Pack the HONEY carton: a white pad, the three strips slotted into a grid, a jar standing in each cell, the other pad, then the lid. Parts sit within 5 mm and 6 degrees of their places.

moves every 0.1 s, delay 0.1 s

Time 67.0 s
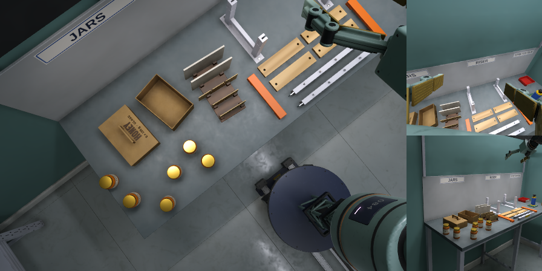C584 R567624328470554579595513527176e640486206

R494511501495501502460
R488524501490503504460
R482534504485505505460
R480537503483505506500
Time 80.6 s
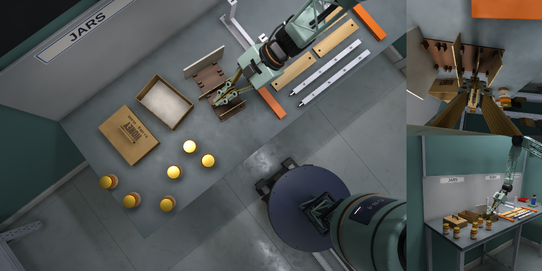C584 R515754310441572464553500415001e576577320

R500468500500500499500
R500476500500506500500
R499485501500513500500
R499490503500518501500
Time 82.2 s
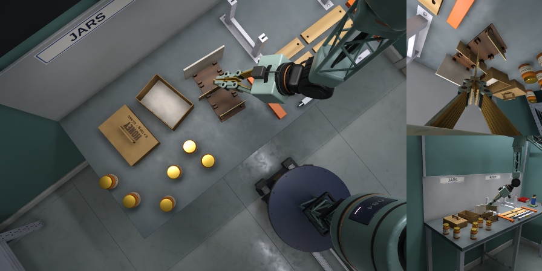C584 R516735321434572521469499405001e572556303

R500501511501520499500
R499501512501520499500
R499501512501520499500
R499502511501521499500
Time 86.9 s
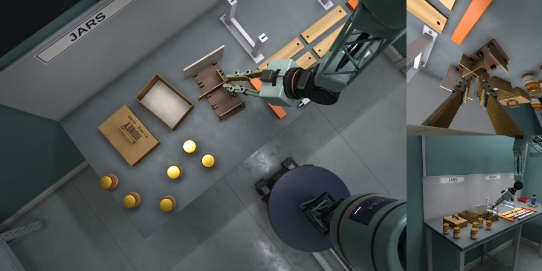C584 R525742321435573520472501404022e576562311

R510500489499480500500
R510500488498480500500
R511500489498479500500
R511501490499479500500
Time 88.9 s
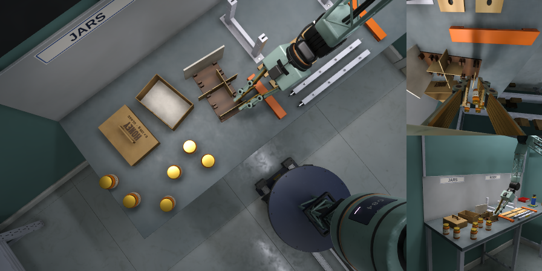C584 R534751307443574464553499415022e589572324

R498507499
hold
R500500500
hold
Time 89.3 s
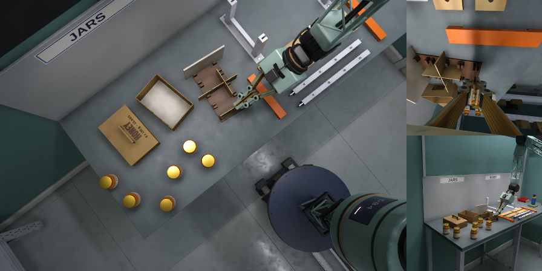C584 R533755306443574465553500415001e587575325

hold
R500500500500500500500
hold
hold
R500491500
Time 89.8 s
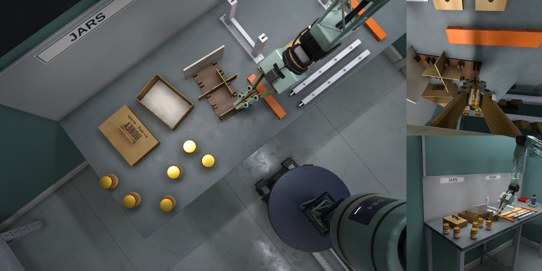C584 R533755306443574465553500415001e587575325

R500480500
R500470500
R499469499500501500500
R497477500499506500500
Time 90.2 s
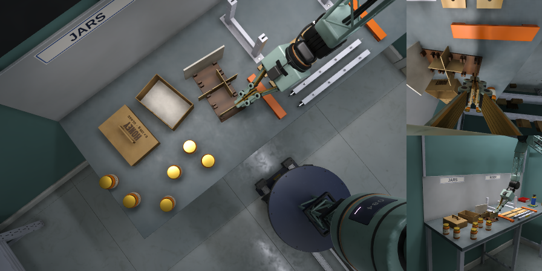C584 R533746307443575466552500415001e588568321

R494488501499513501500
R492495502499517501500
R491496502500519501500
R491496503500520500500
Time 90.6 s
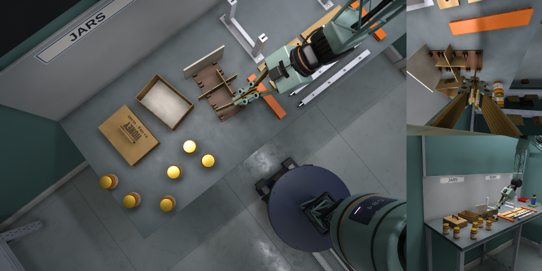C584 R531741307437574476535499406001e589561317

R491497503501520500500
R490497503501519500500
R490497502500519500500
R490498502500519500500
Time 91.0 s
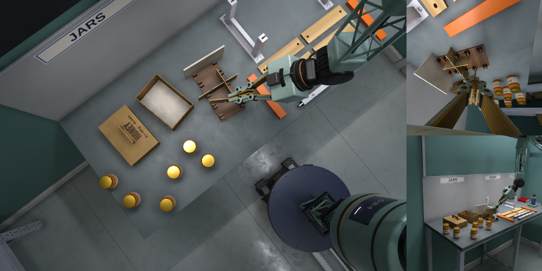C584 R527739308433574495507500400001e584559313

R490498503501519500500
R489498503501520500500
R490498503501520499500
R490498503501520499500
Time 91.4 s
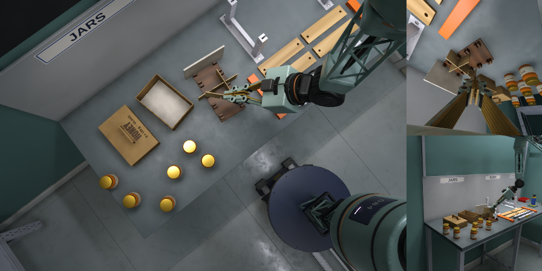C584 R522738310435574514479499402001e574558306

R489498502501520500500
R489498502501520500500
R489498502501520499500
R489498502501520499500
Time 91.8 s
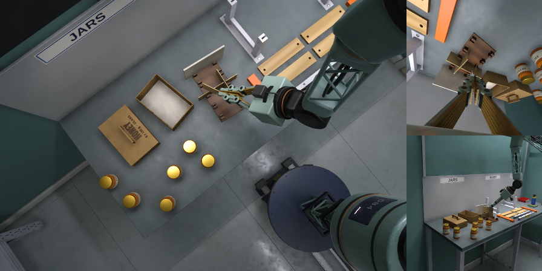C584 R518738311441575531452499412001e561557296

R488498503502520499500
R488499503502521499500
R489500502501521499500
R490501501501519499500
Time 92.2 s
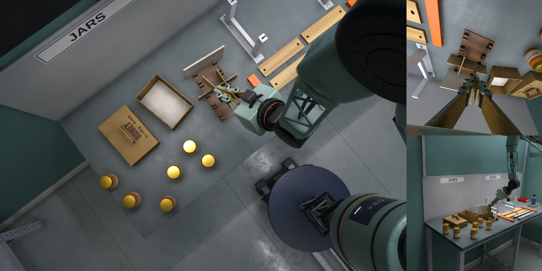C584 R514737312454575548427499432001e545556278

R491502502501516499500
R493503501501512499500
R496502500501508499500
R498501499501504500500
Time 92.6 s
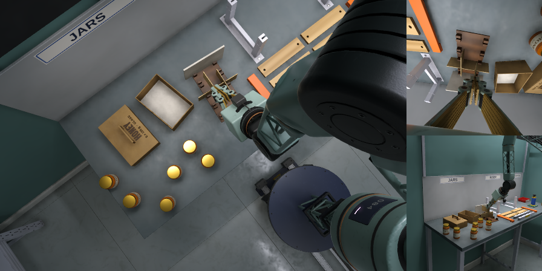C584 R512738313464575555416500445001e538557270

hold
hold
hold
R499504501
R499509501
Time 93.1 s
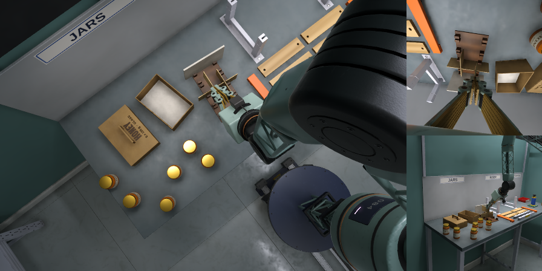C584 R511738312465575557415501447001e536557267

R499515501
R500518500
R500523500
R500527500
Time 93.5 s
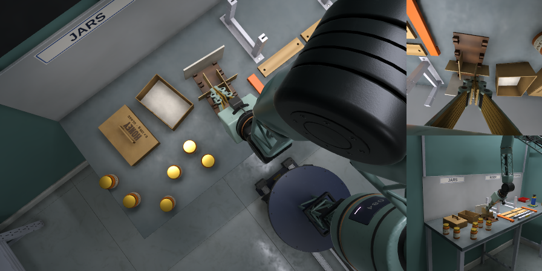C584 R511744313465575557415501447001e534563269

R500525500
R500519500
R500511500
R500506500499501500510
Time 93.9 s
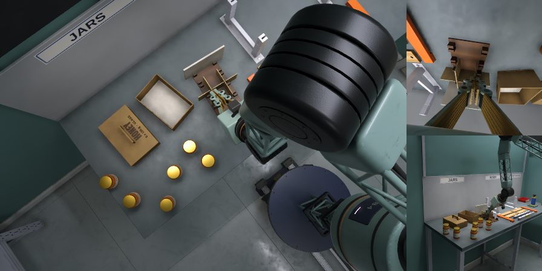C584 R511754313465574557415500447001e528574273

R500501500499501500508
R500501500500500500500
hold
hold
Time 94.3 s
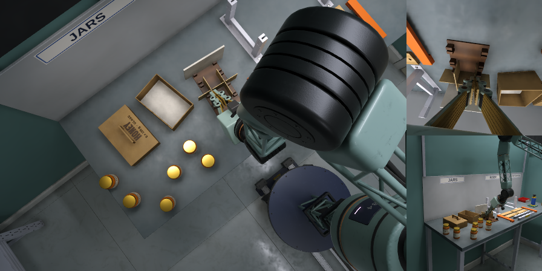C584 R511755313465574557415500447001e528575273

hold
R500500500
hold
hold
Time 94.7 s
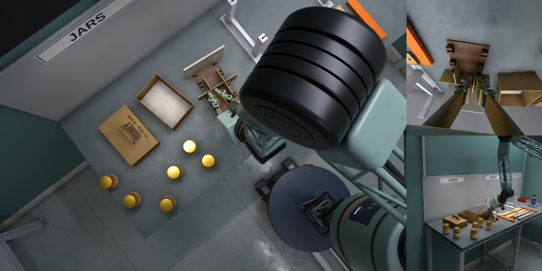C584 R511756313465574557415500447014e528576273

hold
R500485500
R500472500500499500508
R500474500499493499500
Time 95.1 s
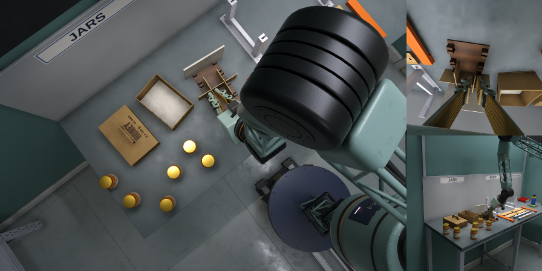C584 R511751313465574557415500447014e530569271

R500487501499486498500
R501494503499482498500
R501492503499481498500
R502493504499480498500
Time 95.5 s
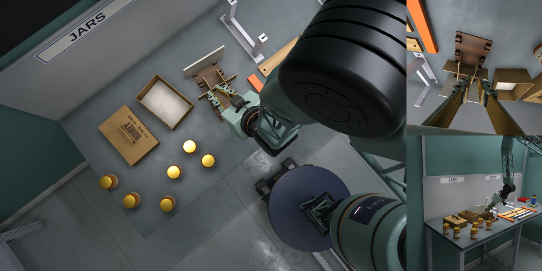C584 R511746313458576550425502434022e538564277

R503496506498480498500
R503496507498480498500
R503497507498479498500
R503498507498479498500
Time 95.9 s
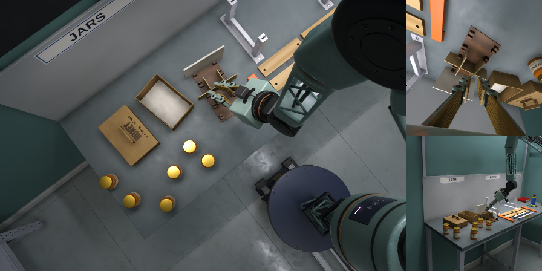C584 R512743315449578537445504416022e551559287

R504499508498479498500
R504499507498479498500
R504500508498480498500
R504501508498480498500
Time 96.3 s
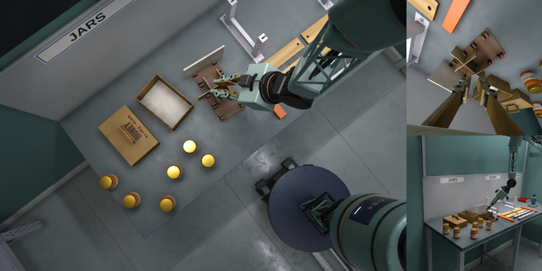C584 R513742318444580520472505404022e564556297

R504500508498480498500
R504500508498480497500
R504501508499481497500
R504502508499482498500
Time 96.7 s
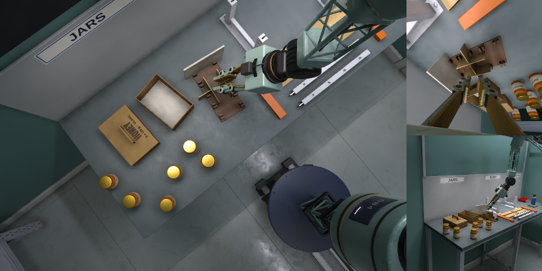C584 R515742321444583503501504400022e573556304

R503502507499482498500
R503502507499482498500
R503503506499482498500
R503504505499483497500
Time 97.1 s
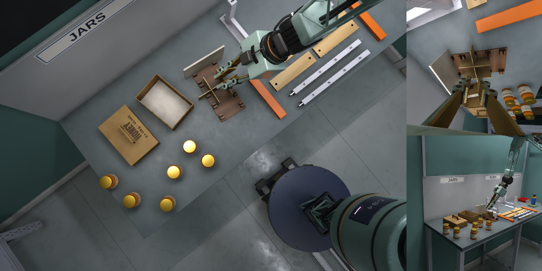C584 R516743324448584487527502404022e577558308

R503505504500484497500
R501505501500487498500
R501504501500491499500
R501502500500495500500
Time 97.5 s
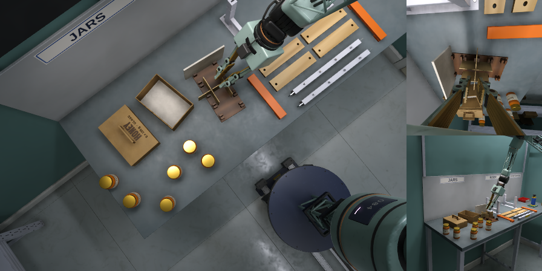C584 R517745326455586475549500413022e577562311

R500501499500498500500
R500500500
hold
hold
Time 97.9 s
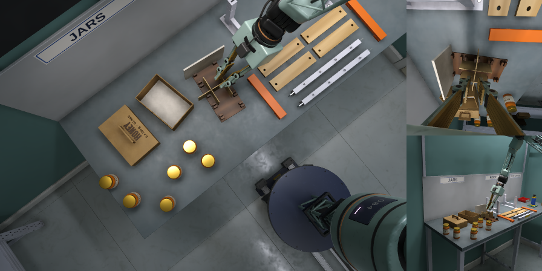C584 R517745326457586473553500415022e577563312

R499506499
R496514497
R494520496
R494520496501500500478
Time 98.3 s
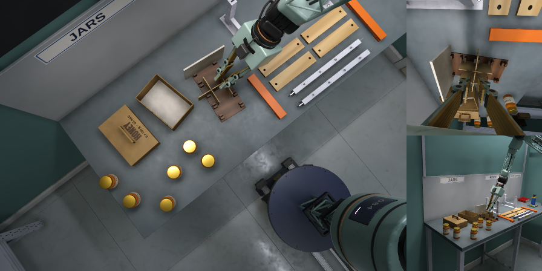C584 R517748326457586473553500415022e576565312

R496515496
R497509497
R499504499
hold
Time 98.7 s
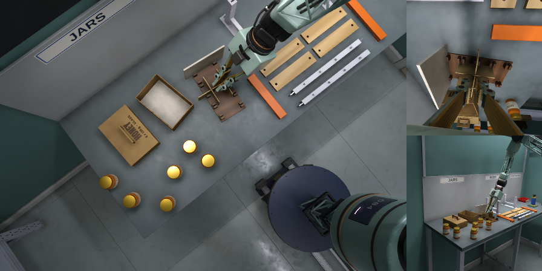C584 R514755324457586473553500415005e572570314

hold
hold
hold
R500491500
R500480500
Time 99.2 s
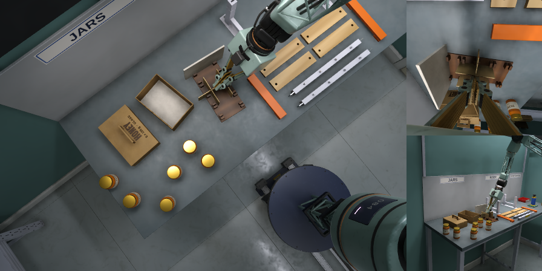C584 R514755324457586474553500415001e572569313

R500470500
R499467500499501500500
R498467500498507499500
R495468498498513499500
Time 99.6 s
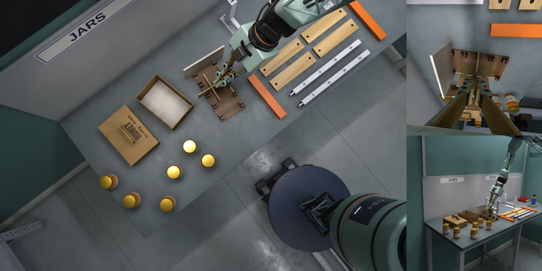C584 R514744324457586475552501414001e575561309

R489470496498517500500
R483471495498519500500
R477475493498519499500
R473480490498519499500
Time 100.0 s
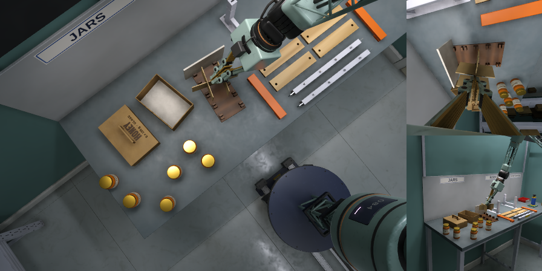C584 R510731323452586483530498405001e576549300

R469487490499519499500
R467491490499519500500
R466494489499519500500
R466497489499519500500
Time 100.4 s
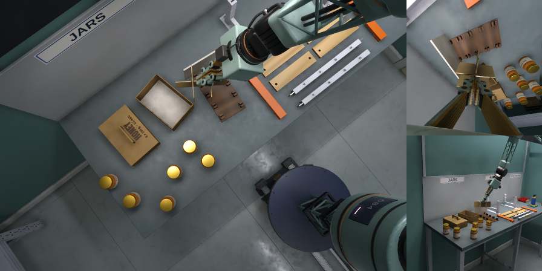C584 R496724318450587496499494400001e567542285

R466499489499520500500
R465501490499520500500
R465503489499519500500
R466505490499519500500
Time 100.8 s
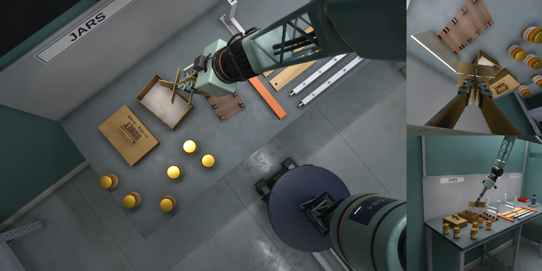C584 R481724314452587508470492405001e556542274

R471507491500517500500
R477508493500514500500
R480509494500513500500
R484512496499512500500
